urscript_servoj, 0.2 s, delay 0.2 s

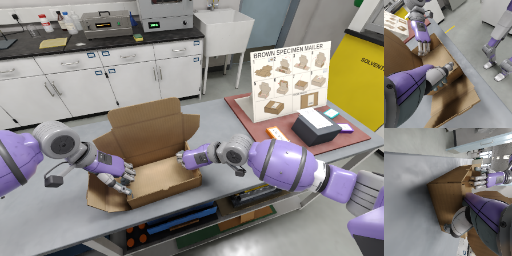R joints 44 47 -50 103 58 -32 -79, 496 -126 27, 73 1 -69, -12 99 -11, 8, tips 13 39 122, 21 62 123, 4 61 122, -12 66 122. L joints 91 46 -91 99 84 -62 -36, 441 145 65, 0 32 -95, -4 95 32, 0, tips 64 -95 80, 23 -81 104, 5 -84 111, -13 -78 106. Torso joints 471. Base. Head -17 46. Camera 141 -24 561, 67 -21 -72, -30 -96 0
servoj([0.7626, 0.8231, -0.8681, 1.8058, 1.0101, -0.5571, -1.3712]) # right
rq_move(235) # right
set_thumb([0.013, 0.039, 0.122]) # right
set_index([0.021, 0.062, 0.123]) # right
set_middle([0.004, 0.061, 0.122]) # right
set_ring([-0.012, 0.066, 0.122]) # right
servoj([1.5862, 0.7964, -1.5932, 1.7284, 1.4636, -1.0784, -0.6332]) # left
rq_move(255) # left
set_thumb([0.064, -0.095, 0.080]) # left
set_index([0.023, -0.081, 0.104]) # left
set_middle([0.005, -0.084, 0.111]) # left
set_ring([-0.013, -0.078, 0.106]) # left
set_torso([0.471])
set_base([0.000, 0.000, 0.0000])
set_head([-0.3007, 0.8002])

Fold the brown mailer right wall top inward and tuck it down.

servoj([0.7430, 0.8480, -0.9000, 1.7670, 1.1908, -0.3880, -1.5102]) # right
rq_move(255) # right
set_thumb([0.020, 0.072, 0.105]) # right
set_index([0.020, 0.051, 0.119]) # right
set_middle([0.004, 0.055, 0.121]) # right
set_ring([-0.012, 0.061, 0.120]) # right
servoj([1.5879, 0.7833, -1.6008, 1.7115, 1.4571, -1.0893, -0.6323]) # left
set_thumb([0.064, -0.095, 0.079]) # left
set_index([0.024, -0.082, 0.106]) # left
set_ring([-0.014, -0.080, 0.107]) # left
set_torso([0.470])
set_head([-0.2997, 0.8001])
